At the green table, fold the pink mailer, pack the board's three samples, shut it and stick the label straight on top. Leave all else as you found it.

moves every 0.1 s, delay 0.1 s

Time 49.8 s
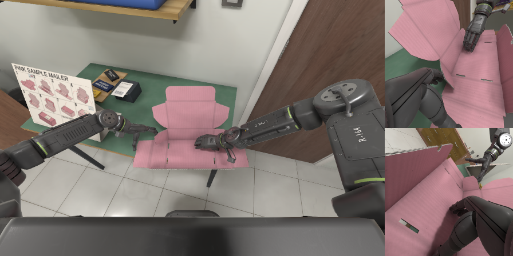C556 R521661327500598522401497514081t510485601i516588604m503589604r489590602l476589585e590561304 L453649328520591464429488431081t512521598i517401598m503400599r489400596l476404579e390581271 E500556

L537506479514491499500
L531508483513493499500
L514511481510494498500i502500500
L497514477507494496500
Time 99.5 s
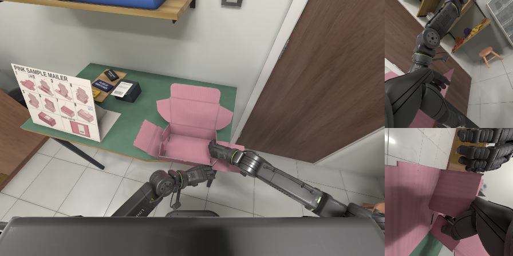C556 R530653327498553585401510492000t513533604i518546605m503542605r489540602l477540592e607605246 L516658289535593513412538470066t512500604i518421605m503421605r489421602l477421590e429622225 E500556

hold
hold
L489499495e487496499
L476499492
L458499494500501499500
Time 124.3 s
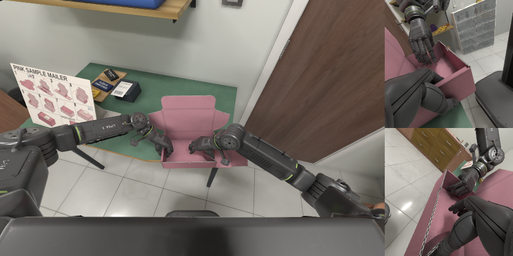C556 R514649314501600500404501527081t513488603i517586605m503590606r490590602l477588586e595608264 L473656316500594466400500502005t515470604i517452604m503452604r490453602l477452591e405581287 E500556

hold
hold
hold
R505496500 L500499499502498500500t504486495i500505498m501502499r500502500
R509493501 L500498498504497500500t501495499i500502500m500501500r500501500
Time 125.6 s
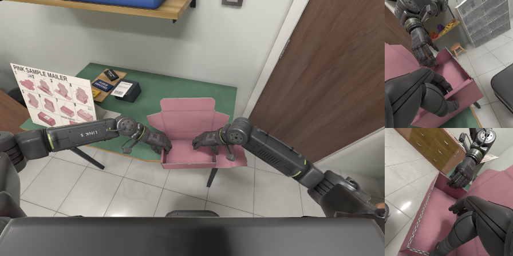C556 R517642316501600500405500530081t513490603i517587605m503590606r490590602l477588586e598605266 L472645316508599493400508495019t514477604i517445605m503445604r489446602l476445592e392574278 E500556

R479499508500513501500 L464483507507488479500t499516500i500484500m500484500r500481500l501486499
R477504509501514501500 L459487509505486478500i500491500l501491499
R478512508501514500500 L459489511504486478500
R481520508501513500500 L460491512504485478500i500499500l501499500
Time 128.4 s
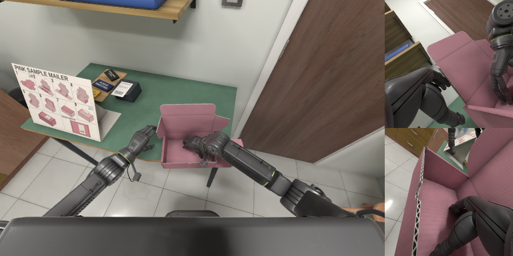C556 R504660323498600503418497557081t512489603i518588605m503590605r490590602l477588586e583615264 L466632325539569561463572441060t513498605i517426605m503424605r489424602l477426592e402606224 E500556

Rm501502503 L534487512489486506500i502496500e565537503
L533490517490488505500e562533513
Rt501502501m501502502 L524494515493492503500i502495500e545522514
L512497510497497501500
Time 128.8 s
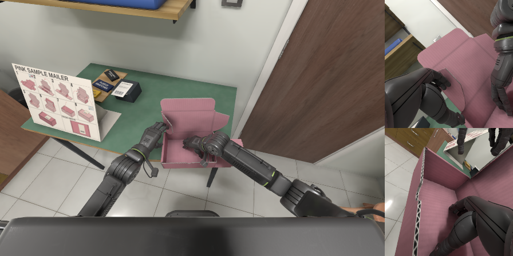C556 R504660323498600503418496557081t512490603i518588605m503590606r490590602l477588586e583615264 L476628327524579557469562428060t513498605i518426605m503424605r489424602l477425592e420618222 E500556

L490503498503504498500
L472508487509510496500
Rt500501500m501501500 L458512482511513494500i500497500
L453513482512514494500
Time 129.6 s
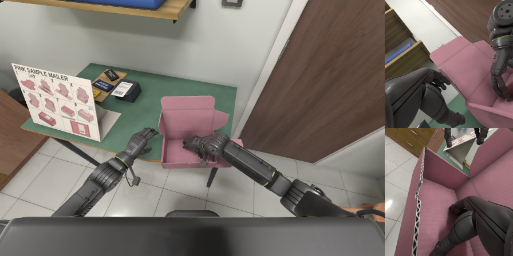C556 R504660323498600503418496557081t513490603i518588605m503590605r490590602l477588586e583615263 L462631320536570561464571440062t513498605i518422605m503424605r489424602l477425592e401604217 E500556

hold
hold
Rt500499499
Rt500497499
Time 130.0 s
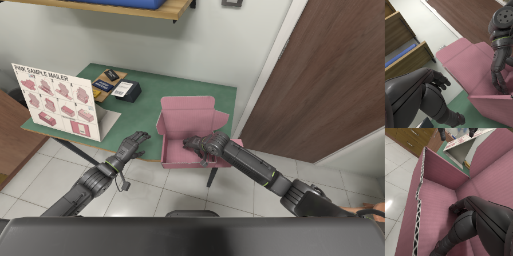C556 R504660323498600503418496557081t513490603i518588605m503590605r490590602l477588586e583615264 L456632318537569561464572441061t513498605i518424605m503424605r489424602l477425592e396599215 E500556

Rt500495498
Rt500496499
Rm501501502 L500501502
Rt500498499
hold
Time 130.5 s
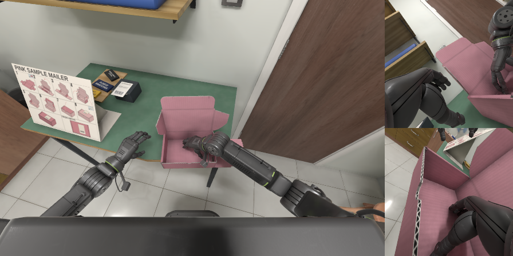C556 R504660323497600503418496557081t512487602i518588605m503590605r490590602l477588586e583615263 L456632318537570561464572441061t513498605i518424605m503424605r489424602l477425592e396599215 E500556

L499501502
hold
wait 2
R500500499t501499498i500503499m501502501r500502499l500501499 L504501497495503505500t500503500i500497500m500497500r500497500l499495498
R501489499t501497497i500504498m501504500r500503499l500503498 L509501493490506509500t500508500i500492500m500491500r500491500l500492497
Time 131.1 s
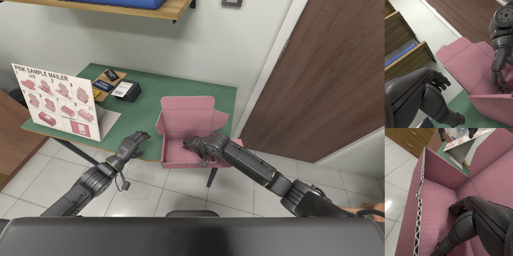C556 R504660323497600503418496557081t512486601i518588605m503590605r490590602l477588586e583615263 L456632318537570561464572441061t513498605i518424605m503424605r489424602l477425592e396599216 E500556

R501473498m501504500l500502498 L512501490486509513500t500513499i500487499m500487500r500487500l499488494
R501457497t500501502l500502499 L513501488484511515500
R502442494m499500499l499502499 L514500486483511515500
R505436491500500500500m499499499l499502499 L514500485483511516500
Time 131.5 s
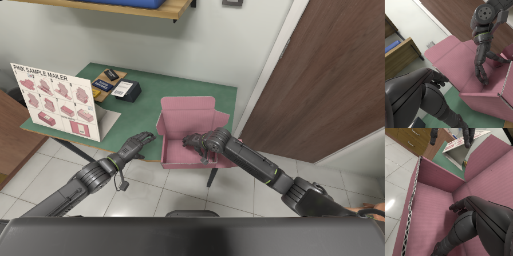C556 R505652321500600501418499557081t513485601i518589604m504594605r490593601l477589585e584614264 L460633314532582547449557435081t513510603i518411604m503412605r489411602l477416588e391594220 E500556

R515441488502501501500t499501500e523484510 L514500485483511516500r500499500
R528453485503503503500l500501499e536481499 L514501485483511516500
R544470482506506505500e552479478 L514502485483511515500
R558484479507508508500l500501499 L514502485483511515500
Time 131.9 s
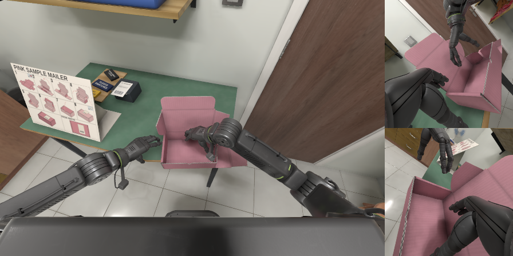C556 R509635318498600503419497558081t513486602i518589604m503593604r490593601l477590584e590610267 L464633309521594528434535434081t513511603i518410604m503411605r489410602l477415587e384586232 E500556

R568494477509509509500l499503498 L515502485483511515500
R571499476510510509500l499503498 L517501487483511515500
R571501475511510509500 L524501494486509513500
R568505474511510509500 L532502504489508510500
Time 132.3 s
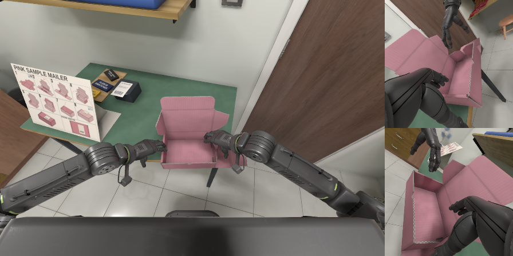C556 R529632312490599513426483565081t512487602i518589604m503593604r490593601l476591584e609602252 L468635305508599509423511437081t513511603i518410604m503411605r489410602l477415587e384587243 E500556

R561514471512510509500 L543502517493505506500
R551526467512510510500 L552504527
R542538462513510511500 L552511532
R537547458513511511500 L545521533
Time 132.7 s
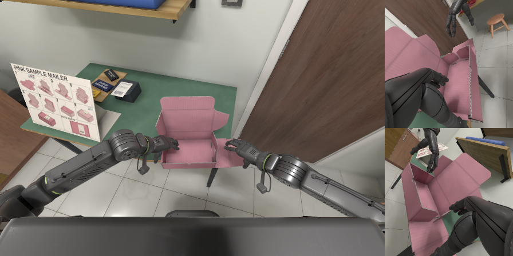C556 R547637305482594527437467571081t512487602i518589604m503593604r490593601l476591584e624585231 L481636310501600500419501441081t513511603i518410604m503411605r489410602l477414587e396599255 E500556

R536552455513512511500 L530538529
R534556455513513510500 L516551524
R529559461512512509500 L505557518
R521564470512511509500 L499555512
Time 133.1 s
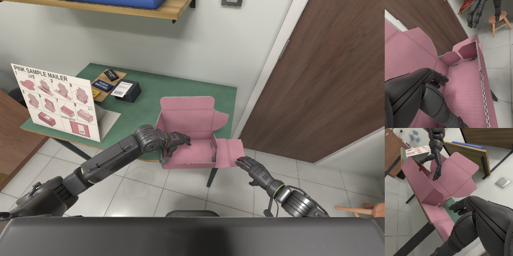C556 R558653293474586543451450572081t512487602i518589604m503593604r490593601l476591584e615588205 L490647319501600499419500442081t513511603i518410604m503411605r489410602l477414587e409607263 E500556

R512568480510510508500 L497546507l500498499
R505567489509509508500 L497535503
R500550495506507505500 L498522501
hold
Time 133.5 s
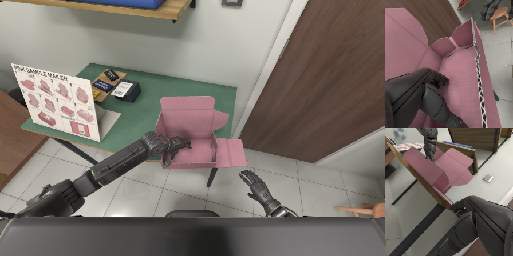C556 R562673287472578556464438570081t512486602i518589604m503593604r490593601l476591584e599600197 L491660322502600501419502442081t513511603i518411604m503412604r489410602l476413586e413610262 E500556

R499512499 Lm500498501
hold
Lm501498502
hold
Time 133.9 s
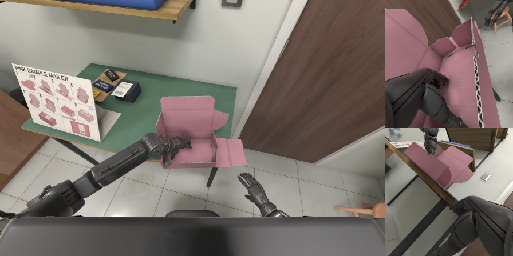C556 R562678287472577558467436569081t512486602i518590604m503593604r490593601l476591584e594605199 L491660323502600502419503441081t512511603i518411604m503412604r489410602l476412586e413610263 E500556

Lt501499500
Lm501497502
R500500503 L498511499498500502500t501498500
hold
Lm500497502
Lt500497501m500497502
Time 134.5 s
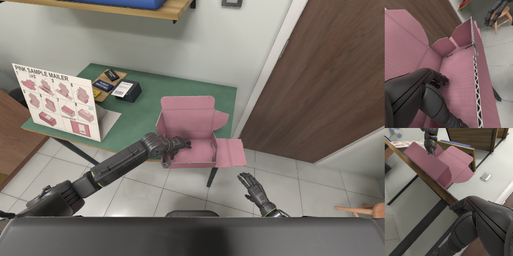C556 R562678288473577558467436569081t512486602i518590604m503593604r490593601l476591584e594605199 L491660323502600503419503441081t513511602i518411604m504411605r489410602l476412586e413610263 E500556

Lt500499501i500501500m500499501
Lt500496501i500503501m500501500
Lt500491502i500506502m500503500
Lt500488502i500506502m500503501
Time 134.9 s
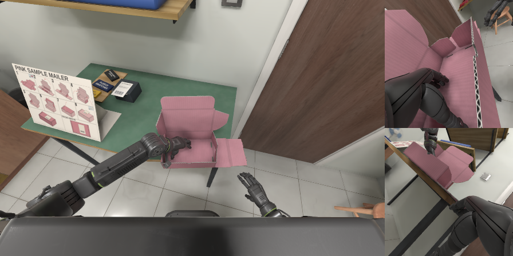C556 R562678288472577558467436569081t512486602i518590604m503593604r490593601l476591584e594605199 L491660323502600502419503441081t512511603i518412605m503411604r489410602l476412586e413610262 E500556

R500503510t500506502i500494501m500493501r500493501l500493504 Lt500490503i500503501m500502502
R500509525t500511503i500488502m500487501r500488501l500489506 Lt500493502i500501500m500501502
R500509536t500511502m500488501r500488501 Lt500494502i500499499
R501503538i500498499m500494500r500494500 Lt500496501
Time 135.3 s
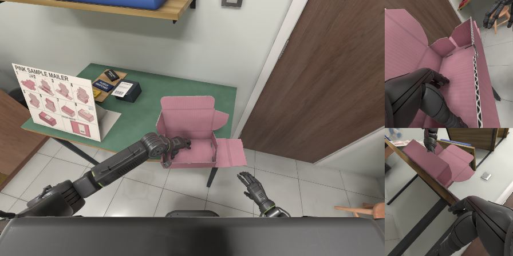C556 R562679291472577558467436569077t512493604i518581606m503584605r490584602l477581589e594606201 L491660323502600502419503441081t512510603i518415606m503411604r489410602l476412586e413610263 E500556

R502490532500498500500t500503500i500499499m500496500r500497500 Lt500497501i500497499m500500501
R505476523500496500500t500503501i500501500m500499500
R506465516499493500500t500510501i500495501m500497500 Lt500498501
R505460513498489499500t500502500i500499500m500499500 Li500497499
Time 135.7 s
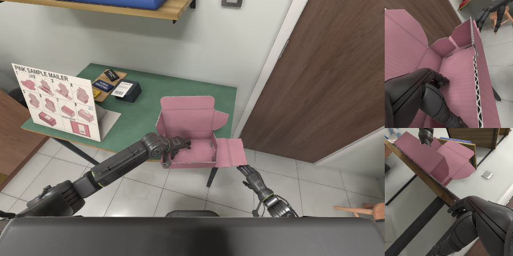C556 R563676300471577557465436568067t513499605i518580605m504579605r490580602l477578591e596608208 L491660322502600502419503441081t512511603i517414605m503411604r489410602l476412586e413611262 E500556

R503460514497485498500
R501462515497480497500
R499464515496477497500m500501500
R499465515495476496500 Lt500499500
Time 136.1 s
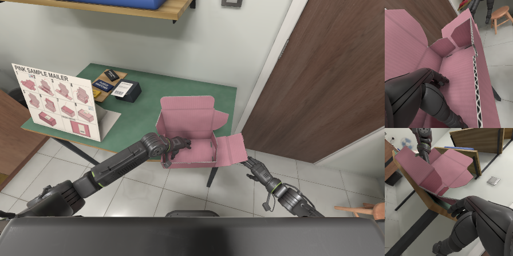C556 R564664304464579550453438563064t512501604i518578605m504577605r490580602l477578591e610599214 L491660322502600502419503441081t512511603i517413605m503411604r489410602l476412586e413611263 E500556

R497465516495476496500m499502500
R493465517496475496500
R486465518497475497500
R480464519497475497500
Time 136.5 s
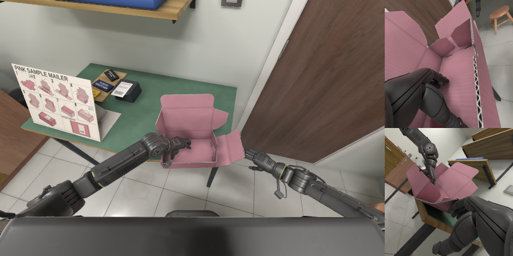C556 R561653309456582536435443551065t512501604i518578605m503578605r490580602l477578590e623586230 L490660322502600502419503441081t512512603i517413605m503411604r489410602l476412586e413610262 E500556

R474465520498476497500
R469467519498476497500m501501500
R463471517499476498500m501500500
R459476515499477498500i500505499
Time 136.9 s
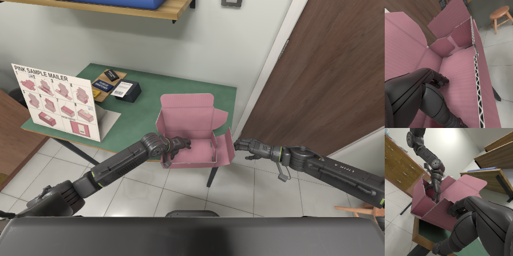C556 R553642314451584522422446533064t512501604i517574606m503579605r490579602l477578590e626579245 L490660322502600502419503441081t512512602i517413605m503412604r489410602l476412586e413610262 E500556

R455482512499478499500i500506499
R455486510500479500500i500506499
R457492508500482502500
R461499506500485503500i500500501
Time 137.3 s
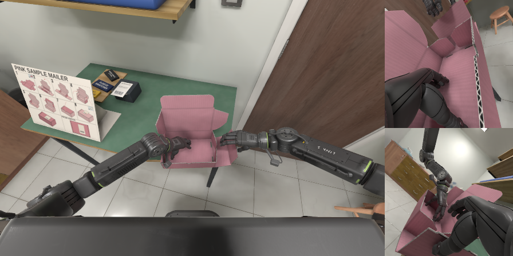C556 R540637317448585509416447514068t512499604i517580605m504579605r490579602l477579590e622581257 L491660322502600502419503441081t512512603i517413605m503412604r489410602l476412586e413610262 E500556

R465506504500490504500i500498501
R469512503500493504500
R472517502500496504500t499503501
R476522501500498504500t498504501
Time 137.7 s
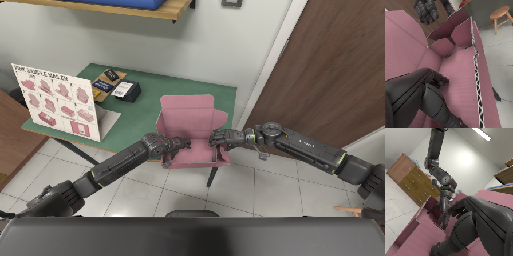C556 R530638318444583503417444504069t514498604i517579606m504579605r490579602l477579590e616587265 L491660322502600502419503441081t512512603i517413605m503412604r489410602l476412586e413610262 E500556

R480526500500500501500t498505501
R484530500500500497500t498507501
R487527501500500496500t499508501
R493517501t500507501
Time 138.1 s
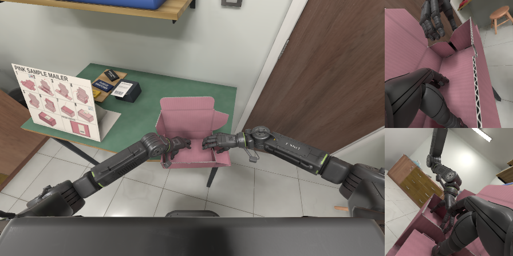C556 R524646318444583502417444503067t512499605i517579606m504579605r490579602l477579590e611593267 L491660322502600502419503441081t512512602i517413605m503412604r489410602l476412586e413610262 E500556

Rt500505500
R498504500
hold
Rt501501500
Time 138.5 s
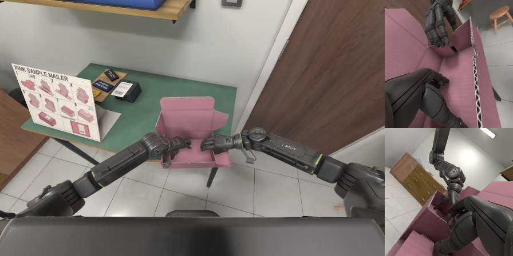C556 R523649318446584502416446503062t512504605i517579606m504579605r490579602l477579590e609594268 L491660322502600502419503441081t512512603i518413605m503411604r489410602l476412586e413610262 E500556

Rt501499500
R501498501
R506492501500498502500t501498500
R512487501500497503500t502497500
R517484501500496505500t501496500
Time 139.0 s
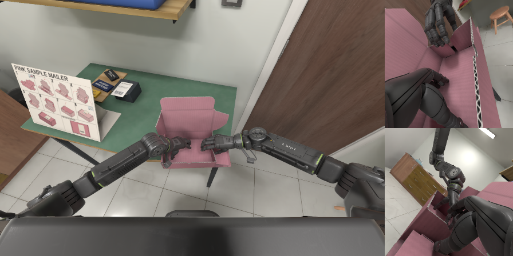C556 R523648318445584501416445502063t512503605i517579606m504579605r490579602l477579590e609594268 L491660322502600502419503441081t513512603i518413605m503411604r489410602l476412586e413610262 E500556

R521485501500497505500
R525486501500498506500t500497500
R530488501500499507500
R535490501500499508500
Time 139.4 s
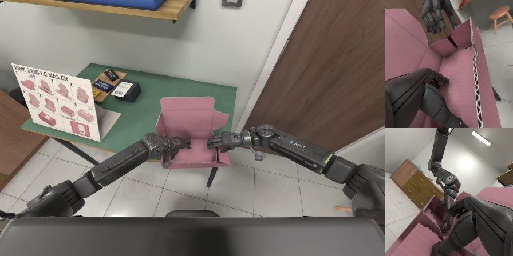C556 R530643318441581500419441500066t513500605i517579606m504579605r490579602l477579590e612591266 L491660322502600502419503441081t513512603i518413605m503411604r489410602l476412586e413610262 E500556

R541494501500500510500
R547497501500500512500
R553501499499500515500
R560504497499500517500t500501500
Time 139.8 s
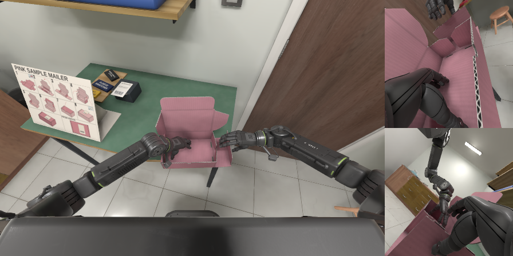C556 R543640318432574500426432499067t513499605i517579606m504579605r490579602l477579590e615590262 L491660322502600502419503441081t513512603i518413605m503411604r489410602l476412586e413610262 E500556

R553505496499500516500
R536504496
hold
hold
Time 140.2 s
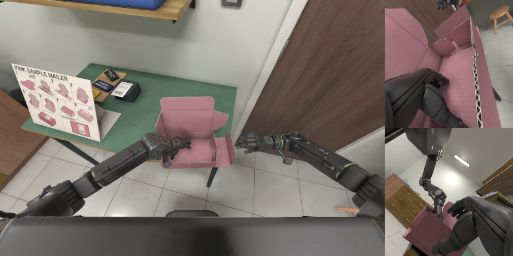C556 R558641317422562499438422500066t513500605i517579606m504579605r490579602l477579590e615592260 L490660322502600502419503441081t512512602i518413605m503412604r489410602l476412586e413610262 E500556

hold
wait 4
R498501500
hold
hold
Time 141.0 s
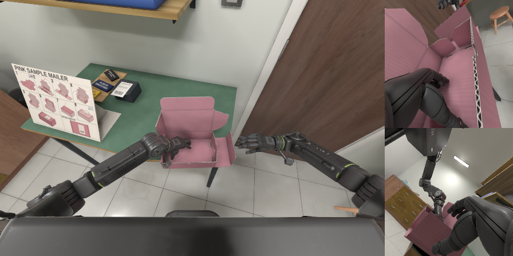C556 R558641316421562499438421500066t513500605i517579606m504579605r490579602l477579590e615592260 L491660322502600502419503441081t512512603i518413605m503411604r489410602l476412586e413610262 E500556

hold
R499510501500504500500t500502500i500499500m500497500r500497500l500497501
R498520502500508501500t500507500i500493500m500492500r500491500l500495501
R497528502500512501500t500511500i500490500m500489500r500489500l500495501
R495530502500513501500i500491500m500495500r500495500l500496500
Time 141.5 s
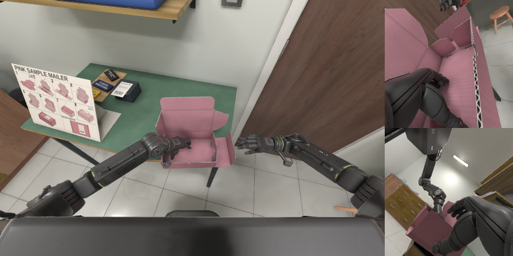C556 R558644316421562501438421501062t513502605i517577606m504576605r490576602l477575592e614593259 L491660322502600502419503441081t512512603i518413605m503411604r489410602l476412586e413610262 E500556

R491527501500511502500t500503500i500497500m500495500r500496500l499499499
R487524501m500499500l499499499
R483518501t500506499i500496499m500496499l499501498
R480513500500501499500t499501500i500499500m500499500l499506498
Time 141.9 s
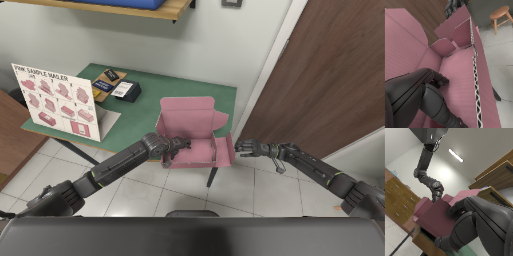C556 R556652317421560511441420509047t513510605i517569606m504569605r490569602l478568593e610598258 L491660322502600502419503441081t512512603i518413605m503411604r489410602l476412586e413610262 E500556

R479508500500500498500t500506500i500497500m500498500l499502498
R478504500500499496500t500498500i500501500m500501500
R478502500500498495500l500498500
R478501500500497494500i501502500
